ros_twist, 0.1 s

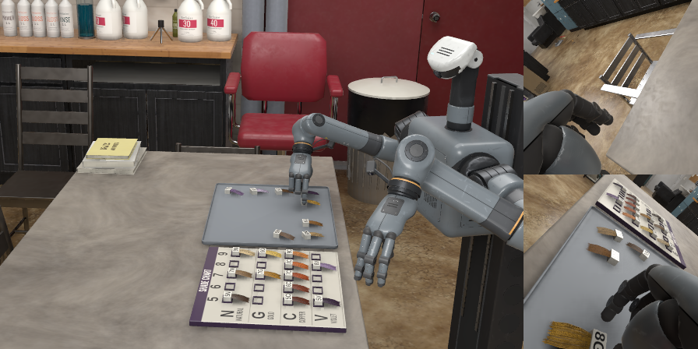R 324 -426 791, 1 4 -100, 42 90 4, 22, tips 17 20 124, 26 73 125, 6 44 75, -13 40 66. L 434 442 1003, 0 0 -100, -71 -70 0, 96, tips 17 13 122, 29 -106 123, 6 -107 125, -18 -107 121. Base. Camera 944 1599 1633, -22 -91 -34, -97 22 2

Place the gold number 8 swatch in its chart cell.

right_twist: {linear: {x: 0.001, y: 0.000, z: -0.022}, angular: {x: 0.00, y: 0.00, z: 0.00}}
right_gripper: {position: 0.010}
right_thumb: {thumb_x: 0.000, thumb_y: 0.047, thumb_z: 0.000}
right_index: {index_x: -0.005, index_y: -0.046, index_z: 0.000}
right_middle: {middle_x: 0.000, middle_y: 0.000, middle_z: 0.000}
right_ring: {ring_x: 0.000, ring_y: 0.000, ring_z: 0.000}
left_twist: {linear: {x: 0.000, y: 0.000, z: 0.000}, angular: {x: 0.00, y: 0.00, z: 0.00}}
left_gripper: {position: 0.096}
left_thumb: {thumb_x: 0.000, thumb_y: 0.000, thumb_z: 0.000}
left_index: {index_x: 0.000, index_y: 0.000, index_z: 0.000}
left_middle: {middle_x: 0.000, middle_y: 0.000, middle_z: 0.000}
left_ring: {ring_x: 0.000, ring_y: 0.000, ring_z: 0.000}
cmd_vel: {linear: {x: 0.000, y: 0.000}, angular: {z: 0.00}}
